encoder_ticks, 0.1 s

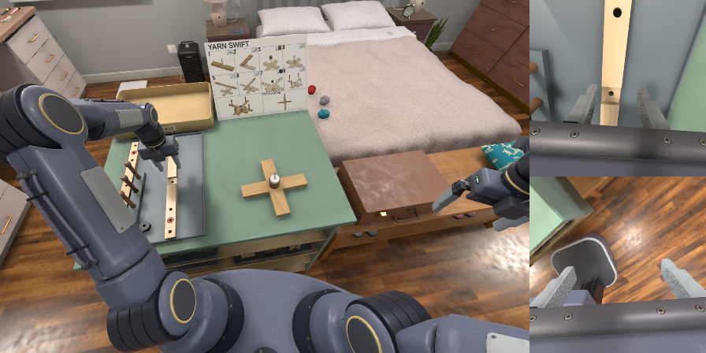R joints -17 -12 -37 106 -27 77 1, 287 -418 253, 0 0 -100, -30 -95 0, 110. L joints 15 35 -6 86 -19 53 8, 496 385 72, 0 -1 -100, 30 -96 0, 50. Torso joints 490. Base. Camera 44 6 693, 57 5 -82, 8 -100 0
1857,1909,1622,3255,1743,2927,2062,110,2224,2449,1980,3026,1833,2657,2136,50,490,0,0,2048

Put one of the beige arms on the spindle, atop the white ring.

1857,1909,1622,3255,1743,2927,2062,110,2236,2453,1979,3016,1834,2657,2121,50,490,0,0,2048
